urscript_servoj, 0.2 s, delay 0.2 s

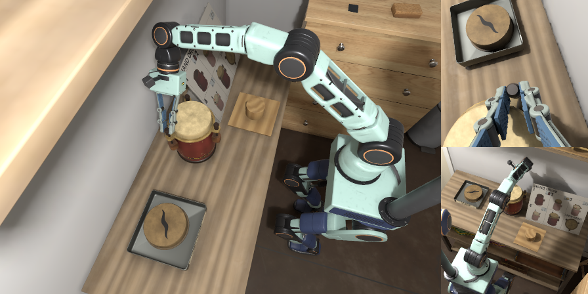R joints 6 48 0 54 31 84 -101, 660 78 229, -2 52 -85, 100 0 -3, 17. Torso joints 281. Base. Camera 344 481 950, 15 -46 -88, -96 -28 -2
servoj([0.1071, 0.8443, 0.0028, 0.9436, 0.5429, 1.4636, -1.7564])
rq_move(224)
set_torso([0.281])
set_base([0.000, 0.000, 0.0000])

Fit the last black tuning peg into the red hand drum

servoj([-0.0355, 0.7458, -0.1248, 1.0817, 0.4639, 1.3183, -1.4651])
rq_move(255)
set_base([0.000, 0.000, -0.0001])
